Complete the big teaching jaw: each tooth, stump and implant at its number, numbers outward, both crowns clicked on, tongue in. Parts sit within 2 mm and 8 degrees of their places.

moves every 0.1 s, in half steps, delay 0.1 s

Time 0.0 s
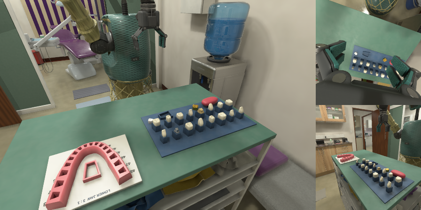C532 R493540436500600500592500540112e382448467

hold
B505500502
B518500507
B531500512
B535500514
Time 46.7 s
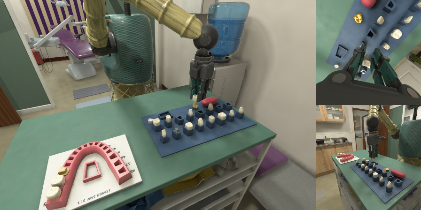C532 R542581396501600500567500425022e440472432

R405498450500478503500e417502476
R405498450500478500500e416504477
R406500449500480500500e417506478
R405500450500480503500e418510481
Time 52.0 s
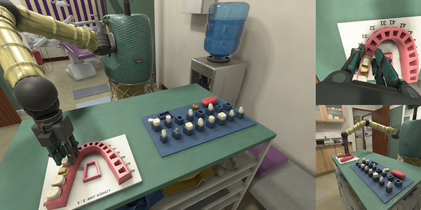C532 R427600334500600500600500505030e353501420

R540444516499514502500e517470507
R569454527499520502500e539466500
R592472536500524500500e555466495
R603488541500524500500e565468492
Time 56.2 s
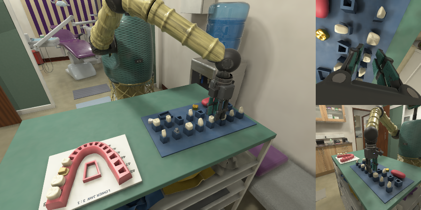C532 R565601388500600500538500408036e466492431

R499516502
R500506500
hold
R500500500500500500478
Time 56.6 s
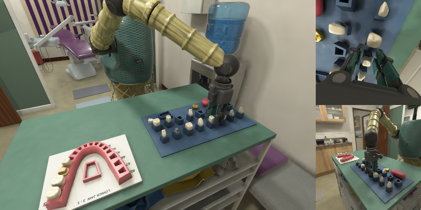C532 R565604388500600500538500408036e466493431

hold
hold
hold
R500496500
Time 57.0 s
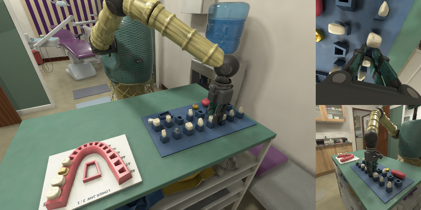C532 R565604388500600500538500408021e467493431

R500482500500500500492
R500464500
R500448500
R497440500e485476507
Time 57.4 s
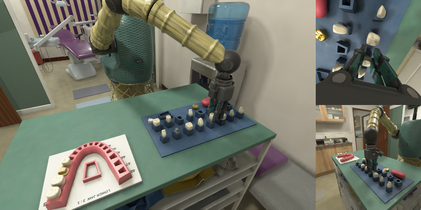C532 R565598388500600500538500408021e465490432

R485436494500494500500
R465438487502488501500
R437446478502482501500
R415460472500478500500e417466478
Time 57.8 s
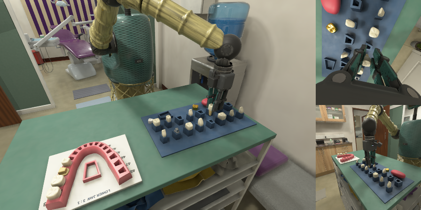C532 R557585385500600500546500411021e457482432

R402476465500478500500e405474472
R397486462502478501500e408482474
R399494463502476501500e411488477
R398498465502476501500e410490478
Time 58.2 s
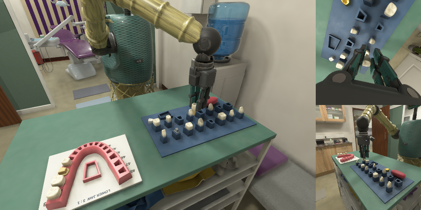C532 R536581378500600500560500420021e436478427

R398500465502478501500e412494479
R396500464499478502500e411498481
R398500465499476502500e411500484
R399498466502476501500e410502488
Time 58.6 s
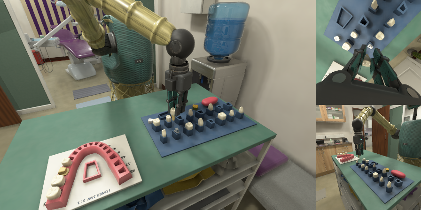C532 R513581370500600500573500432021e416477423

R399498466502476501500e414506491
R398500465499478502500e413508492
R399498463499478502500e413510495
R398498465500476503500e415512496
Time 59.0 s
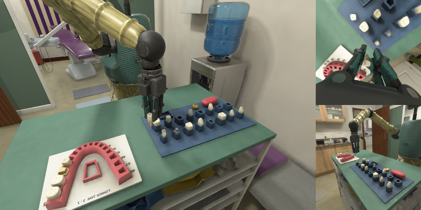C532 R491581363500600500584499446021e397478421

R398500465502476501500e416516497
R398500465500478500500e417516500
R398500465499478502500e417518503
R398498465499476502500e421520505
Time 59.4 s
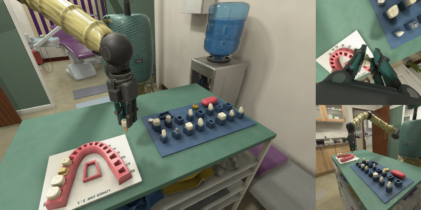C532 R469581355500600500592500461021e378482421

R399498466502476501500e424522508
R399498466502478501500e427524510
R398500465499478502500e429524511
R399500466499478502500e431526510
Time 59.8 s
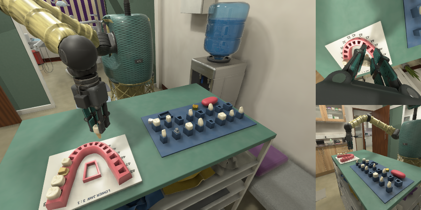C532 R450581349501600500597500476021e365486423

R404504466499478502500e437528510
R411512469499478502500e445530508
R437522478500484503500
R466526489502490501500
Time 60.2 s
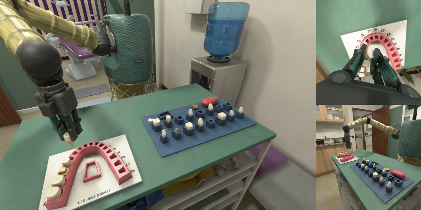C532 R429584341500600500600500493021e350494425

R488518496
hold
hold
hold
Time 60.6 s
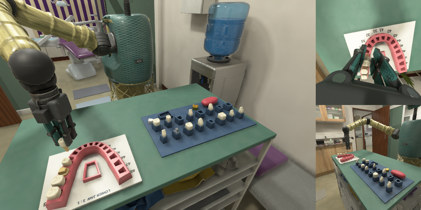C532 R427586341500600501600500495021e349495425

R502500501
hold
R503500502
hold
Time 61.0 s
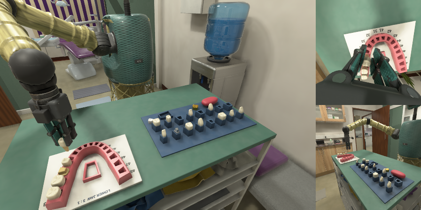C532 R427587341500600501600500495021e349495425

hold
R502498501
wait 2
R501508498
R500518497
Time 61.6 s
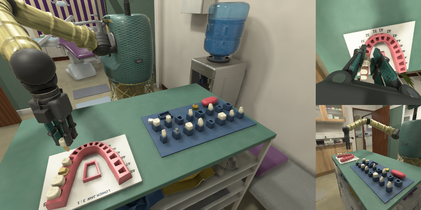C532 R427587341500600501600500495021e349495425

R501528498
R503536500
R502540501e499518492
R499538502e496518492
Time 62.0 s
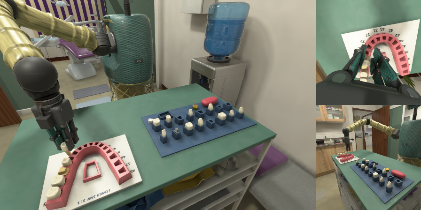C532 R427594340500600501600500495021e350497423

R500532500498500499500e499512494
R502528501e502510494
R503522502e501510496
R502516501
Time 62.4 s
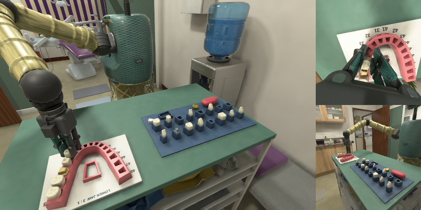C532 R427600340500600500600500495021e350499422

R500512500
R502508501
R502504501
hold
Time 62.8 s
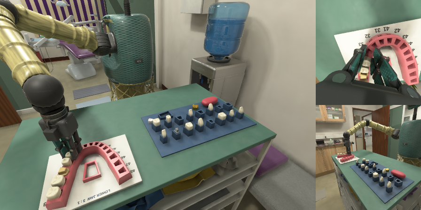C532 R427603340500600500600500495021e351500421

hold
R502502501500500500510
R502498501500500500508
R502496501
R502490501
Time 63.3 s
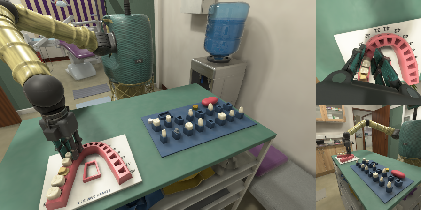C532 R427603340500600500600500495029e351500421

R500478503
R503462502500500500506
R517448507500506500500e504480508
R535444513500512500500e517474504
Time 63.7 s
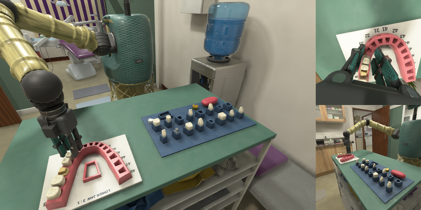C532 R427598340500600500600500495032e350498422

R564456523502520501500e538468498
R589472531500524500500e557466491
R602488535499524502500e569470490
R602496535500526500500e574474489
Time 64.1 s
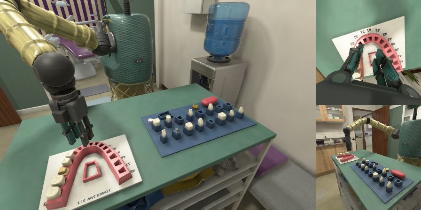C532 R443589346500600500598500479035e362490422

R601498534500526500500e576476490
R602498535501526498500e576478490
R604500536501526498500e579478492
R601500537500524500500e579480495
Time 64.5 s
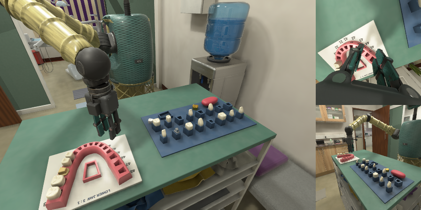C532 R464589353500600500592500461035e379485419

R602500535498524499500e580482498
R602498535498526499500e582484499
R602498535501526498500e585486501
R601500537501526498500e585488504
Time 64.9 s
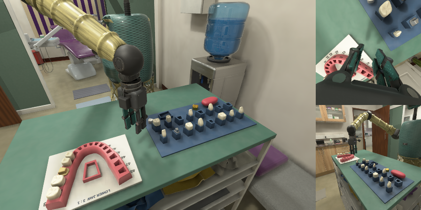C532 R484589359499600500584501446035e392482419

R601502537498526499500e586492507
R601500534498524499500e586492509
R601498534501524498500e588494511
R602498535501526498500e587498512
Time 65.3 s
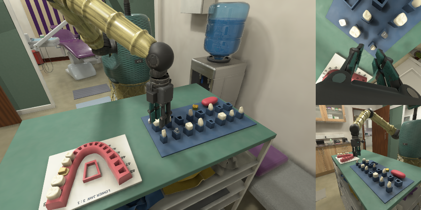C532 R505589367499600500572500431035e412480420

R601500537498526499500e587502515
R601500537498524499500e587504519
R601500537498524499500e588506521
R600500536500526500500e587508522
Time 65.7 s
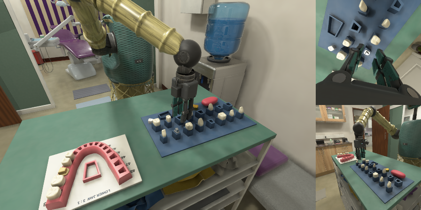C532 R530589375499600500556500417035e436481424

R596506534501526498500e584512523
R586512531500522497500e577518520
R557522520498514499500e552518512
R528528510498508499500e528516502
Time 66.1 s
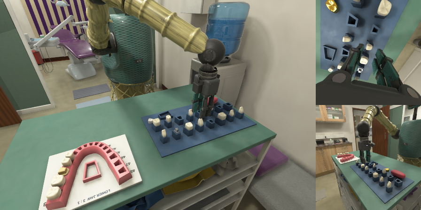C532 R550591382500600500540500409035e452484429

R506522502
R500508500
hold
R500498503500500500500
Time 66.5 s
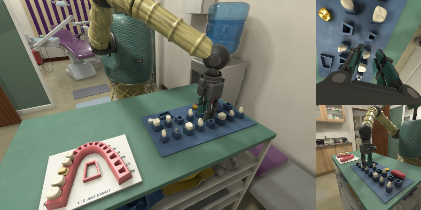C532 R551594382500600500538500408035e453485428

R500502500
R500512500
R499524502
R499536502
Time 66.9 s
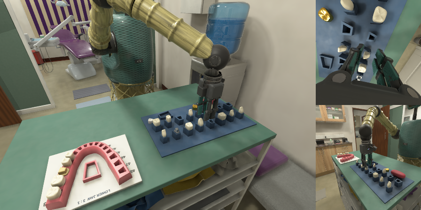C532 R551596382500600500538500408035e454487428

R499540502
R499532502
R499520502
R500508500
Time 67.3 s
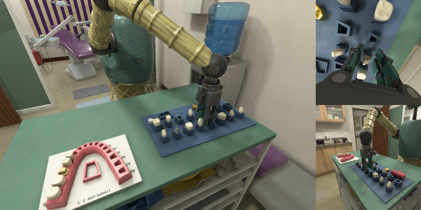C532 R551603382500600500538500408035e456489427

hold
hold
R500498500500502500478
hold
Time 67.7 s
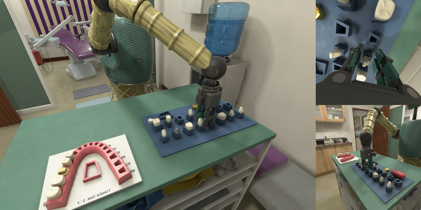C532 R551604382500600500538500408035e456489427

R502500501500500500500
hold
R499498502
R499484502500500500492e490496498
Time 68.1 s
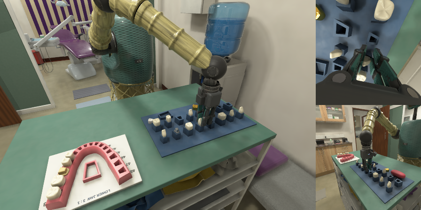C532 R551604382500600500538500407020e456489427

R500466500
R500450500
R497442500
R488438496500494500500
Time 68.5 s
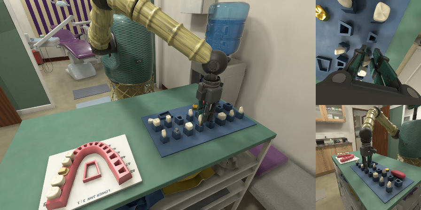C532 R551598382500600500538500407020e454487428

R472438490500490500500e461472500
R444448482500484500500e438474491
R418458474502480501500e420474485
R405472472502478501500e411478484
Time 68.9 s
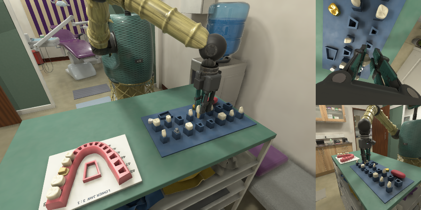C532 R542584380500600499546499411020e441479428

R401482470500478500500e411482484
R401494470502480501500e411490484
R400498469502480501500e413494485
R399500470500478503500e412498487
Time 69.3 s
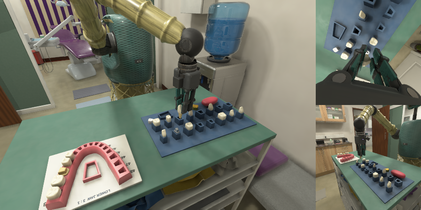C532 R524581374501600500558500419020e426476425

R399500470499478502500e412500489
R401498470500480500500e413502492
R401498470502480501500e414506493
R400500469500478503500e416508495
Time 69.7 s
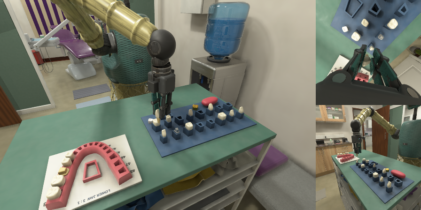C532 R499581367501600500572499430020e402476422

R399500470499478502500e413510498
R400498471500478500500e414512501
R400498471502480501500e417514503
R401500470500480503500e419518504
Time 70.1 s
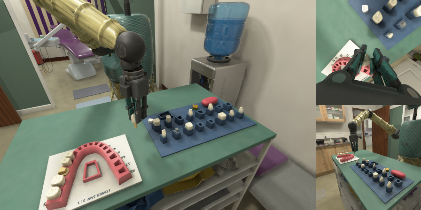C532 R480581362501600500581499442020e387478422

R400500469499478502500e419520507
R399498470499478502500e420520510
R400498471500480500500e424520510
R403500471502480501500e429522511
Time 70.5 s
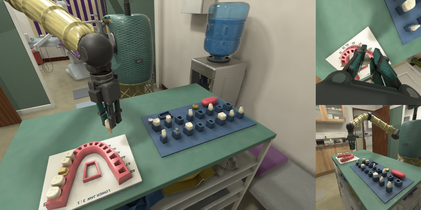C532 R456581354501600500590499457020e365484425

R403500471500478503500e430526512
R405506472499478502500e433528512
R412512475499482502500e441528510
R439522482499486502500
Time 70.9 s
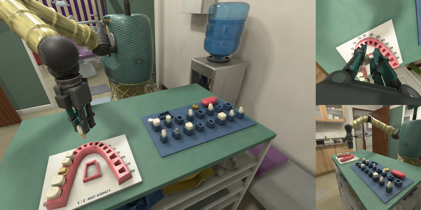C532 R438582349500600500595500470020e353488427

R470526491500492503500
R490518498500496503500
R500506500500498500500
hold
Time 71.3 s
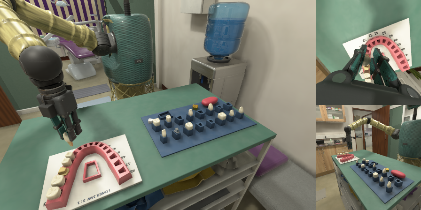C532 R429587346499600500597501478020e348492427

hold
R502506501
R502516501
R502528501
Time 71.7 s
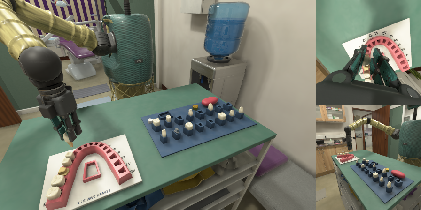C532 R429588346500600500597500478020e348493427

R500536500
R502538501e501516491
R502538501e500518490
R500534503
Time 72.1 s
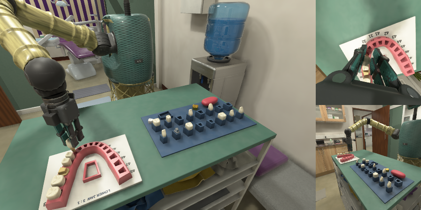C532 R429595346500600501597500478020e349496424

R502528501
R502522501
R502516501
R500512500
